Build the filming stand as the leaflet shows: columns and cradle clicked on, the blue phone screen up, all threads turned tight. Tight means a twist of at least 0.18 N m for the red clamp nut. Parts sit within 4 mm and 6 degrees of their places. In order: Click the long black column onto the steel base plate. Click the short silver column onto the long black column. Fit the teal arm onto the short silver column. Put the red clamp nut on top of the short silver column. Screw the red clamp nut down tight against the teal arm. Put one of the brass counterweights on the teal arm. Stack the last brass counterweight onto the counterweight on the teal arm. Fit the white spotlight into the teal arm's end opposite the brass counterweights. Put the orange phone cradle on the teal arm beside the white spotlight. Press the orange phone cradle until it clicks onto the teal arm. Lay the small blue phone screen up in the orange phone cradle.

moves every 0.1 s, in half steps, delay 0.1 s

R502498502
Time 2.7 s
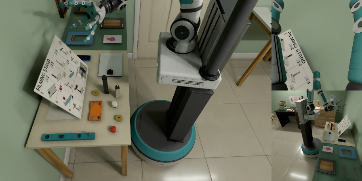C552 R439607427429507429431513571158t500410647i585472647m553573647r447573647l415472647e544525444

B495499500
B482498500
B469496500
B463496500
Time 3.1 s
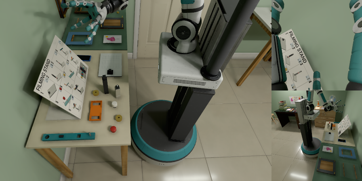C552 R445607427430507429430513571158t500410647i585472647m553573647r447573647l415472647e551525444

B470496500
B485498500
hold
hold
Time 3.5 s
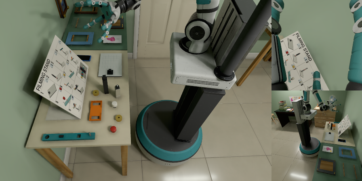C552 R455606427429507430431513571158t500410647i585472647m553573647r447573647l415472647e559525444

hold
hold
hold
hold
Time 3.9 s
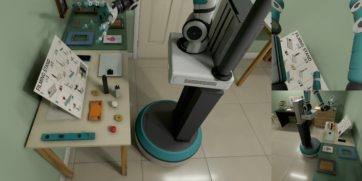C552 R454607427430507429431513571158t500410647i585472647m553573647r447573647l415472647e559525444

hold
hold
R508520497502498494500t500502500i498501500m499499500r501499500l502501500
R516544493505496484500t500505500i495502500m497496500r503496500l505502500
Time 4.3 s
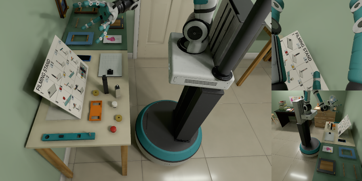C552 R454608427430509429430514570158t500411647i585472647m553572647r447572647l415472647e558525444

R519554491512494465500t500508500i492503500m495493500r505493500l508502500
R517554491521492447500t500510500i491503500m494492500r506492500l509503500
R517552491528494438500t500510500i491503500m494492500r506492500l509503500
R515550491530496436500t500507500i491503500m494492500r506492500l510503500
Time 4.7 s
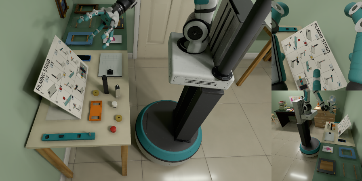C552 R458621425442540429434528570140t500423647i574476647m546563647r454563647l426476647e562524442

R513548491530496436500t500505500i490503500m494491500r506492500l510503500
R510550493532498436500t500505500i490503500m494491500r506491500l510503500
R510552493534500436500t500506500i490503500m494491500r506491500l510504500
R509552491534502436500t500507500i490503500m494491500r506491500l510504500
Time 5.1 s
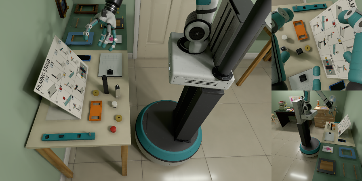C552 R461633423471576442449539577118t500430647i562480647m538552647r462553647l438480647e559525440

R511558491538506439500t500508500i489503500m493491500r507491500l510504500
R513568491545510447500t500508500i489503500m493491500r507491500l511503500
R517582491550518465500t500509500i489504500m493491500r507491500l511503500
R519592489553524482500t500509500i489504500m494491500r507491500l511503500
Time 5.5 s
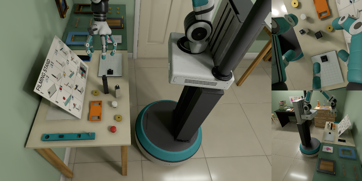C552 R464649421500596471469528591093t500440647i549484647m530542647r470542647l451484647e546529436

R519594489548524495500t500509500i495502500m497496500r503496500l505502500
R515590491540520501500t500509500i496501500m497496500r503496500l504501500
R510574497524512502500
R506554502t500506500
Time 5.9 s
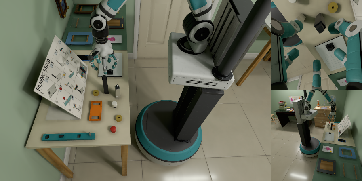C552 R467668420500600499482501598076t500451647i543486647m526536647r474536647l457486647e537533430

R504528504502502500500t500503499i496501499m498497499r502497499l504501499
Rt500511497i485505496m492488496r508488496l515505496
Rt500502500i500500499m500501500r499500500l500501500
Rt500500501i504499501l496499501
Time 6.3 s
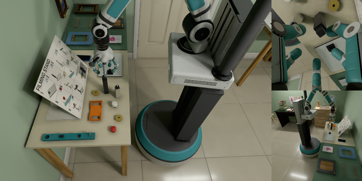C552 R467672420500600500483500599060t500459645i535489645m522529645r478529645l465489645e535534429

hold
Rr498503500
Rm501501500
R502496504
hold
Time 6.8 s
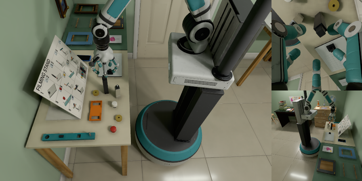C552 R467672420500600500483500599072t500456647i541487647m525535647r474535646l459487647e535534429

hold
hold
R498522502t500504500i497501500m498497500r502498500l503501500
R494546502500498500500t500506500i495502500m497496500r503497500l505502500
